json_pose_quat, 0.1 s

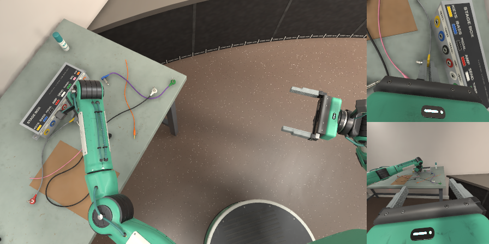R 509 -68 246, 56 82 -7, 83 -56 5, 110. L 768 587 24, 4 53 -85, 94 28 22, 6. Camera 340 288 959, 30 -8 -95, -29 -96 -1
{"right": {"position": [0.509, -0.068, 0.246], "rotation": [0.304, -0.639, -0.357, -0.609], "gripper": 0.110}, "left": {"position": [0.768, 0.587, 0.024], "rotation": [0.139, -0.553, -0.786, -0.237], "gripper": 0.006}}

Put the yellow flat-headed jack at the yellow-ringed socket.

{"right": {"rotation": [0.304, -0.639, -0.357, -0.610]}, "left": {"position": [0.768, 0.586, 0.028], "rotation": [0.137, -0.549, -0.790, -0.238], "gripper": 0.000}}
